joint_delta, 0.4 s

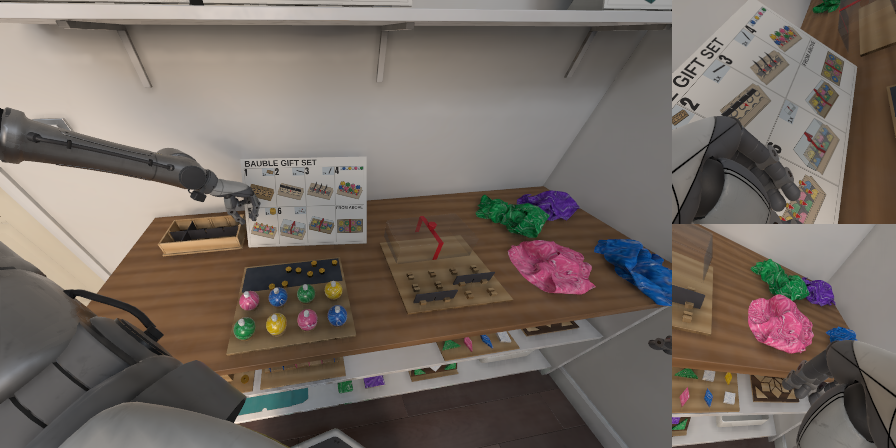R joints 52 108 -59 125 -106 45 -134, 478 -400 959, 0 0 -100, 100 0 0, 104, tips 9 -10 133, 25 112 135, 6 113 135, -11 113 131. L joints 3 119 -28 120 112 -18 -7, 488 535 943, 2 -1 -100, -94 34 -2, 16, tips 16 -34 134, 25 -67 136, 7 -66 136, -11 -43 71. Torso joints 667. Base. Head 27 40. Camera 129 39 1376, 68 35 -64, 46 -89 0

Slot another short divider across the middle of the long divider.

R500500500500501499499500t500500500i500500500r500500500 L466351602582027350968501t500499500i500500500m500500500r500500499
